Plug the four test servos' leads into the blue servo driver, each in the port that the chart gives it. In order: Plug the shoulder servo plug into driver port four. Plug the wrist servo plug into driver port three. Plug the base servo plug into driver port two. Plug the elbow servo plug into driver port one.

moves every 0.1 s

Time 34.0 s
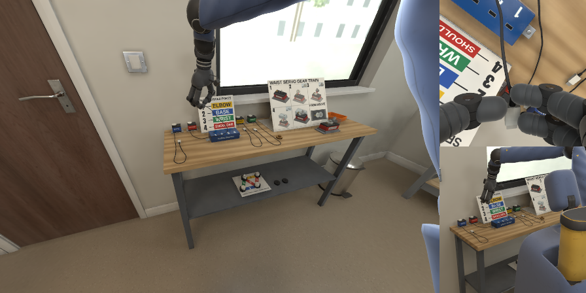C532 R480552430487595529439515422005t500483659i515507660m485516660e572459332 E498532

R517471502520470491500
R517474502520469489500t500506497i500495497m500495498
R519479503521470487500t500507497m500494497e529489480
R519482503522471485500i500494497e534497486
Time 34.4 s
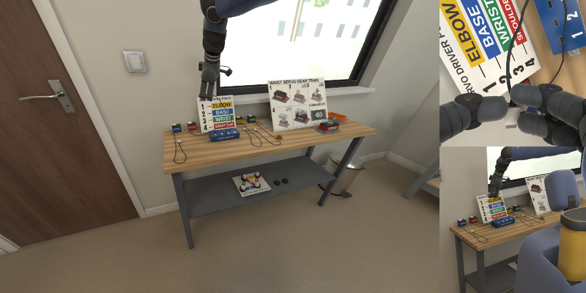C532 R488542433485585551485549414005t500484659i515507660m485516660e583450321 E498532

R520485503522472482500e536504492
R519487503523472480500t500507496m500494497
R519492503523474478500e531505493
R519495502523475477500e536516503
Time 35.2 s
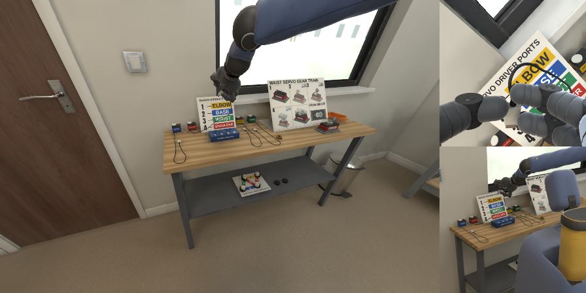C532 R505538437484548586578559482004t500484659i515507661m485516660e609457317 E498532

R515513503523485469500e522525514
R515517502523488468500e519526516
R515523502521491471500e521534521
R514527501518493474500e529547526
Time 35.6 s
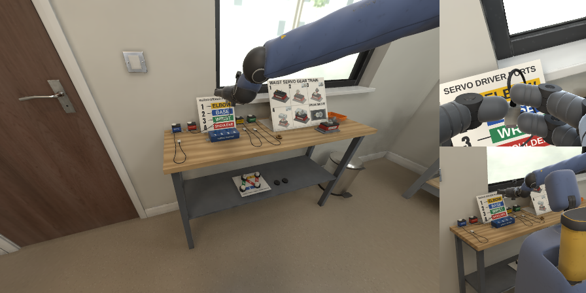C532 R512546439485526595598519510004t500484659i515506661m485516660e618468323 E498532

R515537500513496481500e530550525
R515546499507498490500e522542519
R510546496503499497500e522543517
R507542494e524547516
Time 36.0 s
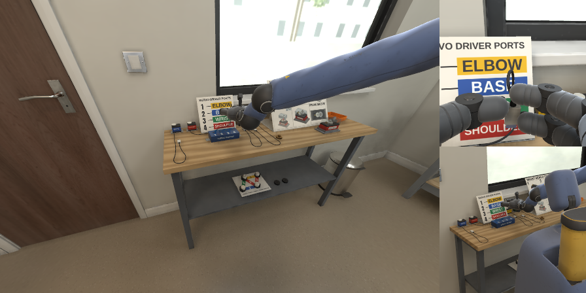C532 R518565438485519597599504514004t500484659i515506661m485516660e627486332 E498532

R504535494e522544513
R502526494e520540509
R500517494e515528505
R500510495e508515502
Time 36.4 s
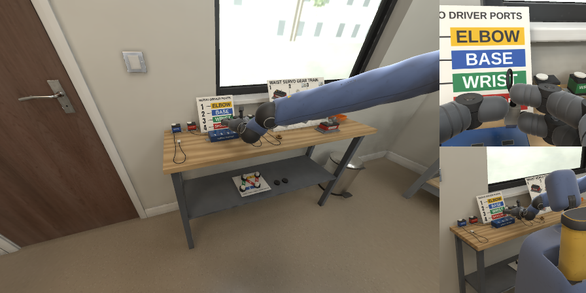C532 R519576436485519597599504514004t500484659i515506661m485516660e634502336 E498532

R499503497
hold
hold
R498500499500499498500
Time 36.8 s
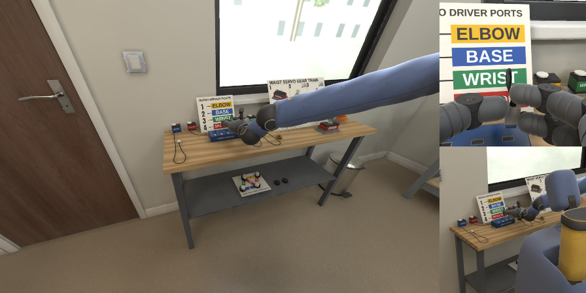C532 R519577435485519597599504515004t500484659i515506661m485516660e635503336 E498532

R497501498499499496500
R496502498499499495500
R496504498499499496500
R497505499
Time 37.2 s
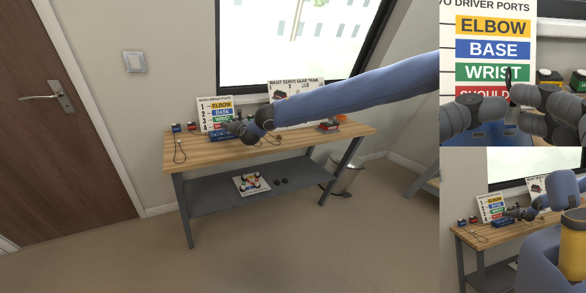C532 R518579435484521596599499516004t500484659i515506661m485516660e633502337 E498532

R499505499500500499500
R499504499
R498503499
R498502499
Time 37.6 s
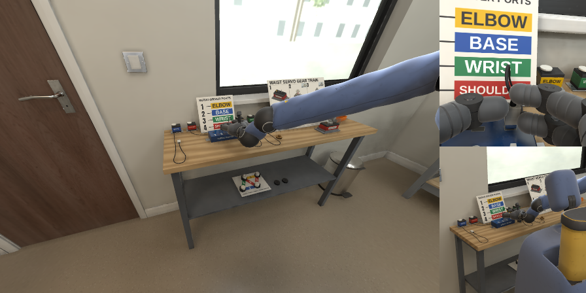C532 R518581435485521596599498516004t500484659i515506661m485516660e633503338 E498532

R499502499
hold
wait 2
R499501499t500510494i500492495m500491496
R499503499t500512493i500490494m500489495
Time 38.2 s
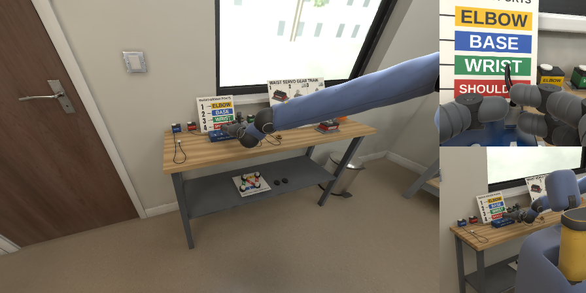C532 R518582435485521597599498516004t500484659i515506661m485516660e633504338 E498532

R499505499
R499507499t500513493i500490494
R499507499
R499508499
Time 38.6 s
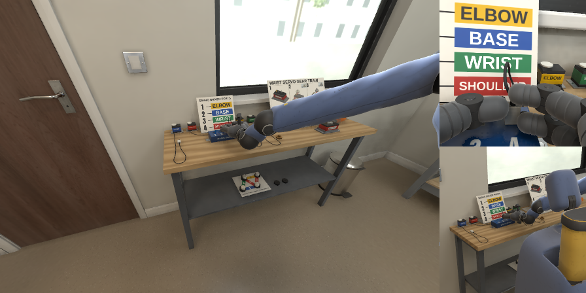C532 R518584436485521597599498516003t500485659i515505660m485515661e633505339 E498532

R499506499t500513492i500490494m500488494e502507502
R499507500e505512502
Re505510501
hold
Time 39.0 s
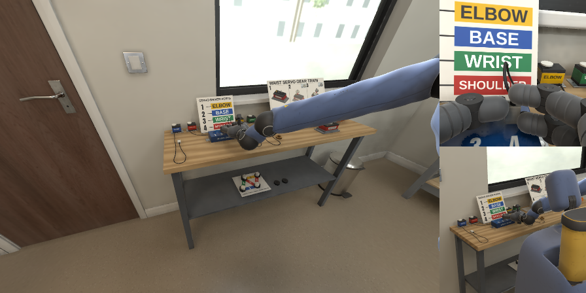C532 R518584436485521597599498516003t500485659i515505660m485515661e634507340 E498532

hold
R499505500t500512493i500492495m500490495
R499504500t500505496i500500498m500495497
R499502500t500498499i500510500m500500499
R499501500t500496500i500512500m500503499
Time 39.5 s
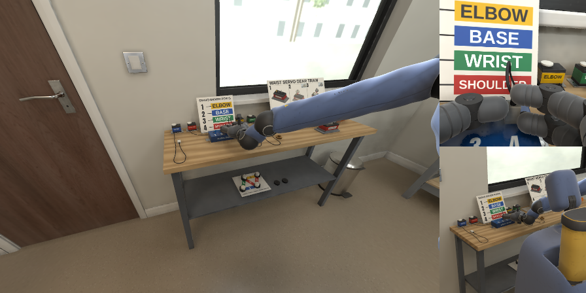C532 R518584436485521596599498516005t500484658i515508659m485516660e634507339 E498532

R499500499t500496501i500512501m500503500
R499499498t500497501i500511502
R499497498t500499500i500504501
Ri500499500
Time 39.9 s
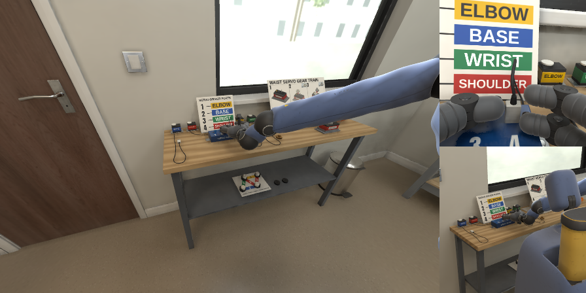C532 R518584435485521596599498516016t500480659i515520660m485518660e634507339 E498532

hold
R499498499
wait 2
R500497495
R501494490
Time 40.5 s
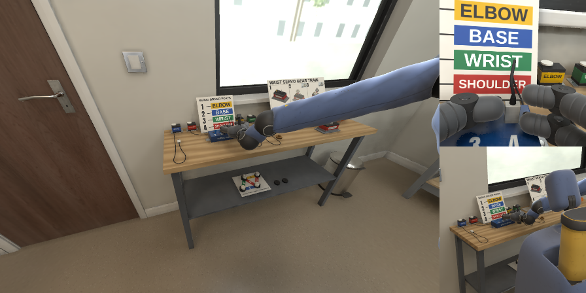C532 R518584435485521596599498516015t500480659i515518660m485518660e635507339 E498532

R504490482
R507487476499501501500
R512483474495502506500e515494485
R516480476491504512500t500496500i500504500m500504500e519492481
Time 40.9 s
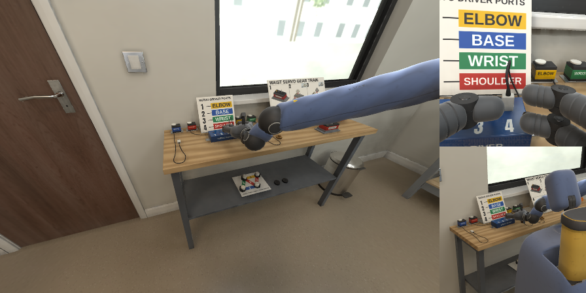C532 R522579425484524596599503516015t500480659i515518660m485518660e639505334 E498532

R518481482485507520500t500494500i500506500m500506500e519494481
R516485490480510526500e516493482
R514487495478513529500e511489483
R513488497477516529500
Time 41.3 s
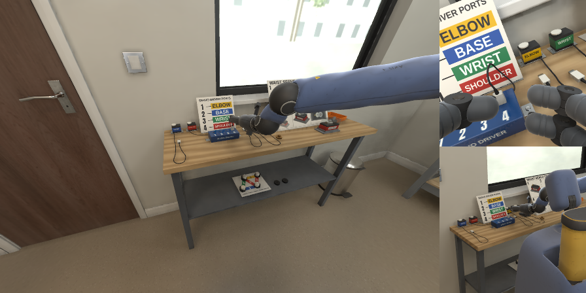C532 R529573420485542589592540497026t500475659i515523660m485524660e646501326 E498532

R512489499476518528500
R512490500476520527500
R513490502477522526500e502493493
R513491503477524524500
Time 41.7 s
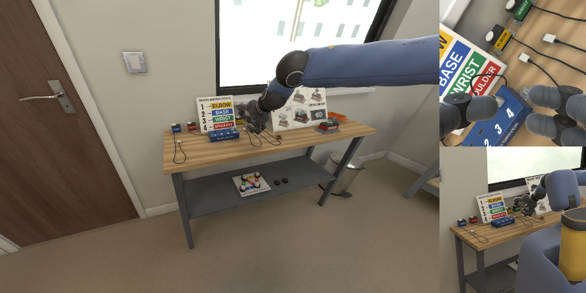C532 R535570420486565575561565455027t500474659i515524660m485524660e648498322 E498532

R512492505477526522500
R512493506478527521500
R512495507478529519500e490497507
R512496508478530517500e483487507
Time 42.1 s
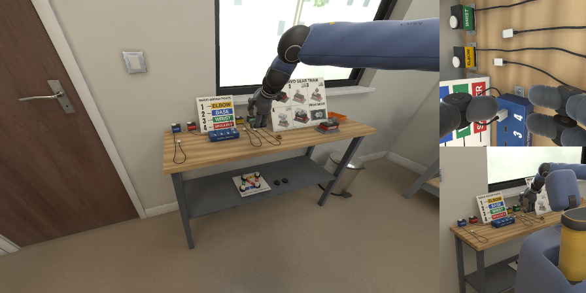C532 R541568422488583555512556418027t500474659i515524660m485524660e645495323 E498532

R511497510479531514500e476475505
R511496510480532512500e470469504
R510498511480533510500e467474508
R511500512480534508500e463480514
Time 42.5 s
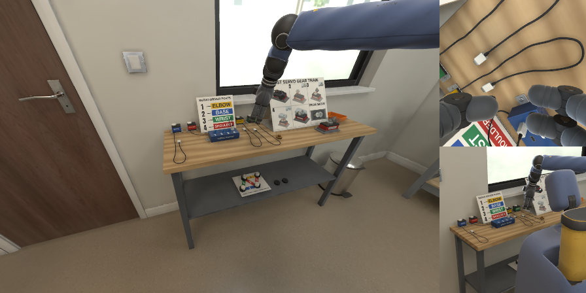C532 R547568426491595531460525412027t500474659i515524660m485524660e633484325 E498532

R510503514480535505500e457481517
R510504515481535503500e453486521
R510508519483532500500e449491524
R511515525486527499500e450502529
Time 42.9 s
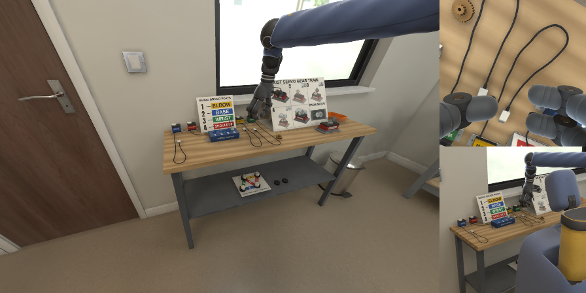C532 R552571433495600506420499440027t500474659i515524660m485524660e614477333 E498532

R508522528492517498500
R505526528
R502524522500501499500
R499520516
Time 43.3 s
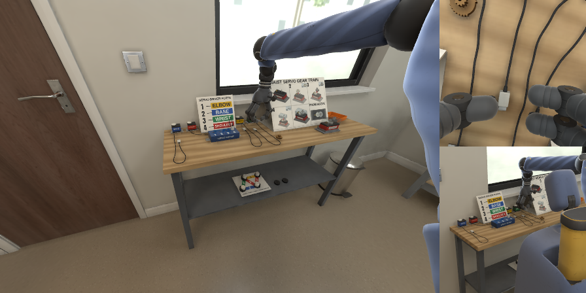C533 R555582444496600498411496454027t500474659i515524660m485524660e602483344 E498532

R497513510
R497508505
R498502502
hold
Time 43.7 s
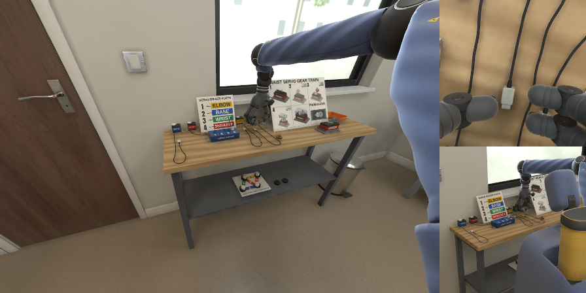C533 R554586448497600498411496454027t500474659i515524660m485524660e600487346 E498532

hold
R501501499500497500500t500504500i500497500m500497500
R503505499500494499500t500503499i500499499m500499499
R503512499501493499500t500505499i500497499m500497499
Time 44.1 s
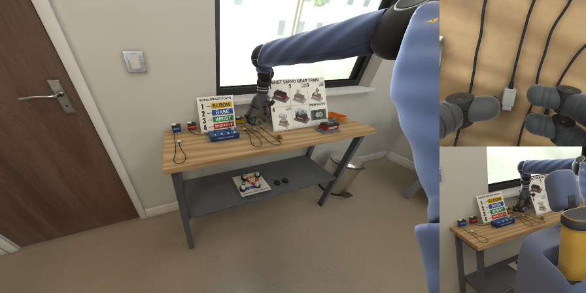C532 R555588448497600498413497450023t500477658i515522660m485523660e600487347 E498532

R502517499501494500500t500499500i500499500m500499500
R501518499500496500500t500501500i500498500m500498500
R499515499t500503498i500497499m500497499
R498509499t500501500i500499500m500499500
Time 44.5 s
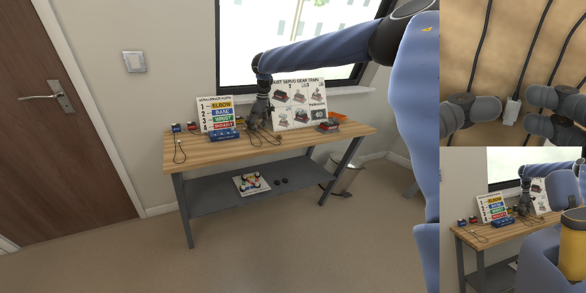C533 R555595448498600498417497444019t500479658i515520659m485521659e602490348 E498532

R499504499t500502500i500498500m500498500e499503502
Rt500499501i500500501m500500501
Rt500499501
hold
Ri500501500
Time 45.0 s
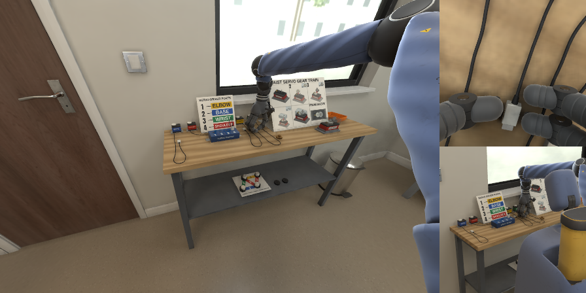C533 R555597448497600499417497445018t500479658i515519660m485520660e602490348 E498532

R500499499
R500499499503501503500
R500500498506501506500
R502500498506501506500
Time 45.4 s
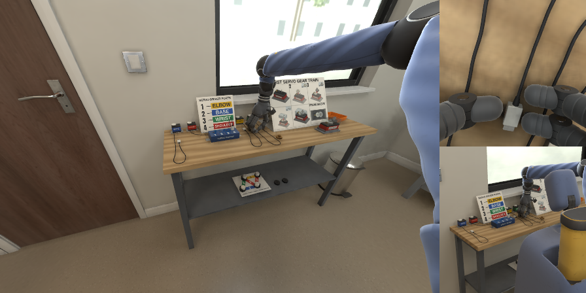C532 R556598448492600504416496445019t500479658i515520660m485520660e609492346 E498532

R500500498505500505500
R498499499503500503500
hold
hold
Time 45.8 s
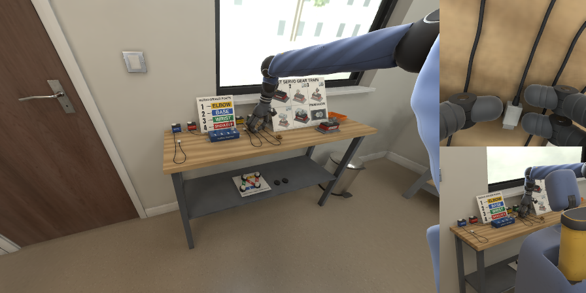C532 R556598448489599507416495445019t500479658i515520660m485520660e615493343 E498532

Rt500504500i500496500m500496500
Rt500505500i500495500m500495500
Rm500495500
Rt500503500i500495500m500495500
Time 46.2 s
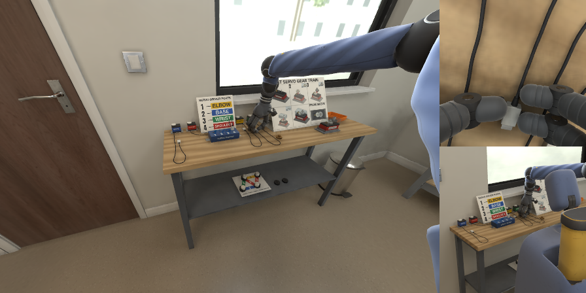C532 R556598448489599507416495445010t500483658i515516660m485515660e615493343 E498532

R499499499t500499500i500495500m500499500
Rt500498500i500495500m500501500
Ri500495500
Ri500495500
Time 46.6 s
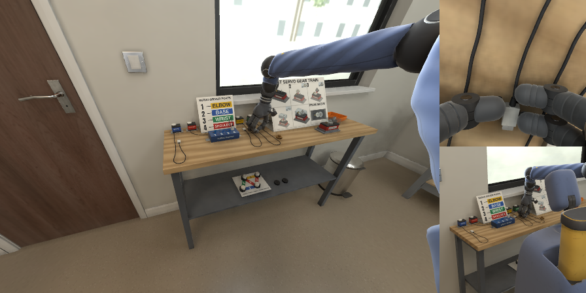C532 R556598448489599507416495445009t500481659i515510660m485516660e615493343 E498532

Ri500495500
Ri500495500
Ri500495500
Rt500502499i500499499m500499499
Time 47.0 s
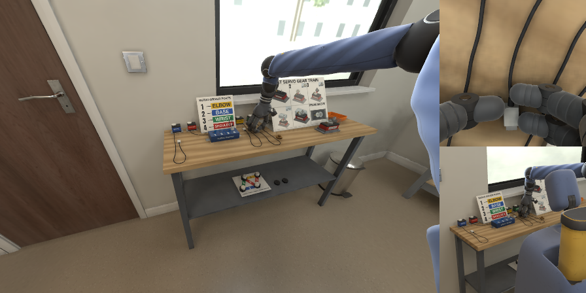C532 R556598448489599507416495445008t500481659i515506660m485516660e615493344 E498532

Rt500505498i500498498m500496498
hold
Rm500497499
hold
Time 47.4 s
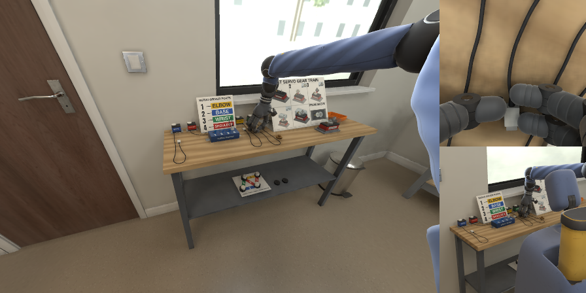C532 R556598448489599507416495445006t500482658i515506660m485516660e615493343 E498532

hold
R499496499
R499493499
R499490499i500498499
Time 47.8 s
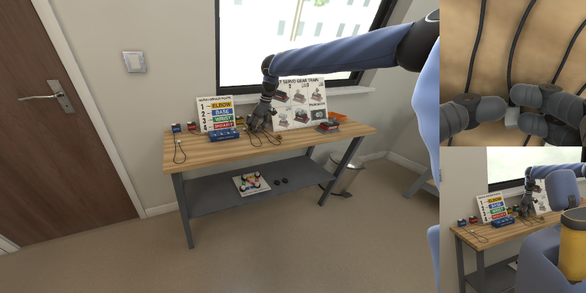C532 R556596448489599507416495445006t500483658i515507660m485516660e615493343 E498532

R499489499
R499487499
R499487499m500497499
R499488499
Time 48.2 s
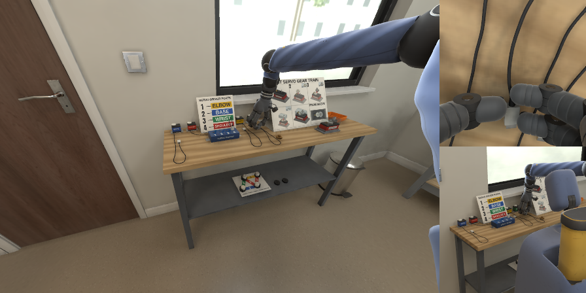C532 R555592448489599508416495445006t500483658i515507660m485515660e615491342 E498532

R500490499
R499493499
Rm500497499
Rt500504499
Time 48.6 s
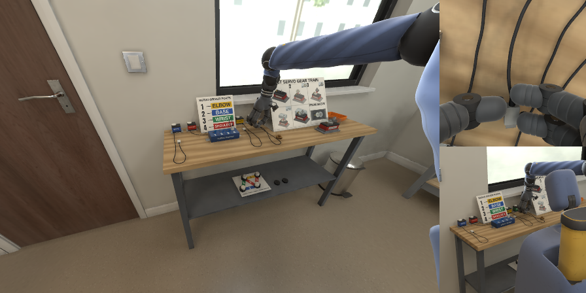C532 R555590448489599507416495445006t500483658i515507660m485515660e614490342 E498532

Ri500497499
R500498499m500496498
R500494496t500504498i500496498
R500490491501499500500
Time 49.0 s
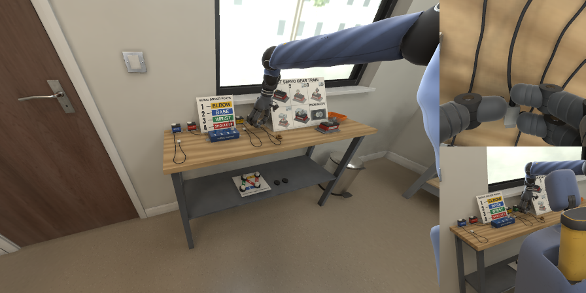C533 R556589447489599508417495445005t500483659i515507661m485515660e615489341 E498532

R497484484503495500500
R494480478506490499500t500505498e518488481
R491481474511482498500i500496498m500496498e526486474
R488484472515475497500m500495498e536497474
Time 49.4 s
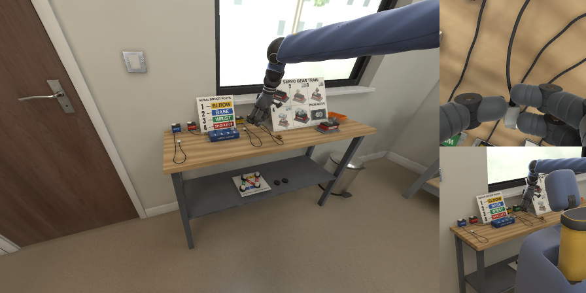C532 R553582438489598518430505429005t500483659i515507661m485515660e623484333 E498532

R486488474518470495500t500506497i500495497e539507477
R486491477520468493500i500494497m500494498e534505477
R485492478521468491500t500507496m500494497e527499476
R483492478521468489500e522497478
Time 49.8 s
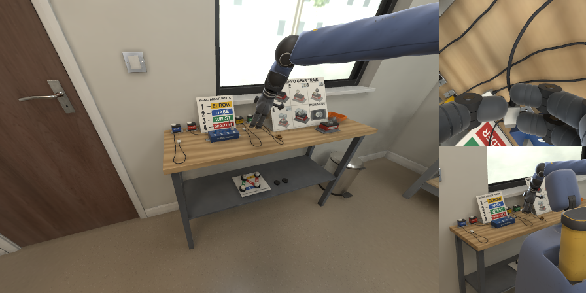C532 R546578429486590541473536411004t500484659i515506661m485515661e637483322 E498532

R483493479521469486500i500494497e517497481
R483495481522471484500e515501486
R482497482522472483500e517514495
R482497483522473481500e513513498
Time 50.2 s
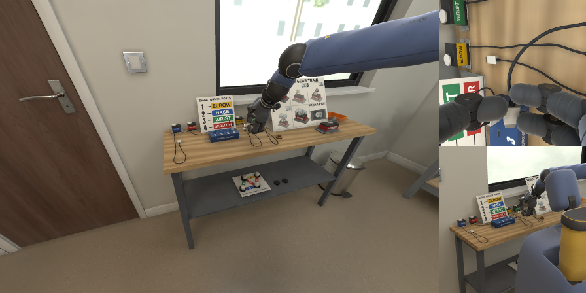C532 R539576421484577562524564427004t500484659i515506661m485515661e643484316 E498532

R482498484522475478500
R481498485522476476500
R481499488523477475500
R482500490523479473500e490499509
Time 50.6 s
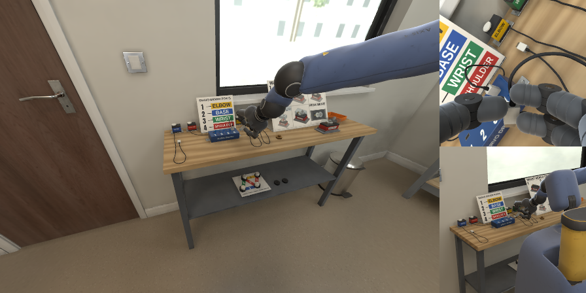C532 R531575417484558580569564467004t500484659i515506661m485515661e642483317 E498532

R483501492523482472500e482496513
R482501494523484470500e478497518
R481502496523486469500e472499523
R480502499522488469500
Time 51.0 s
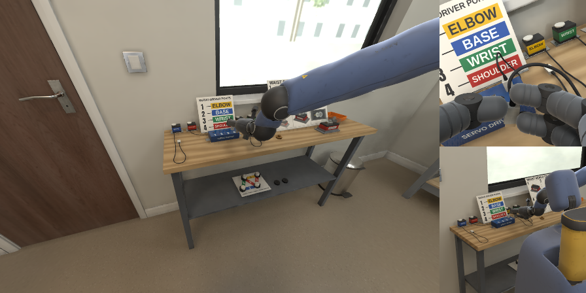C532 R524575415485536592595530504004t500484659i515506661m485515661e631480324 E498532

R477503507519491473500e471516534
R473503515514495480500e481532538
R476504525508498490500e493539532
R480502530e498529520
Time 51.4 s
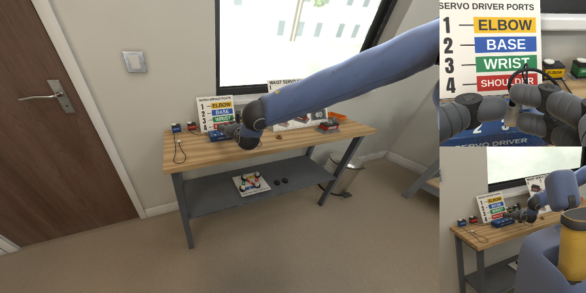C532 R514577423486524596599504514004t500484659i515506661m485515661e621489338 E498532

R486500527501500500500
R490499521
R494499514
R496499508
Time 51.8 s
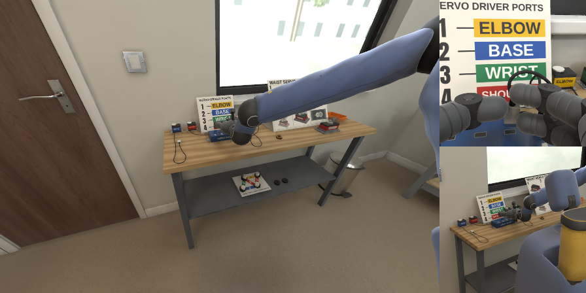C532 R510578432486523596599503514004t500484659i515506661m485515661e619493342 E498532

R498498504
hold
hold
hold
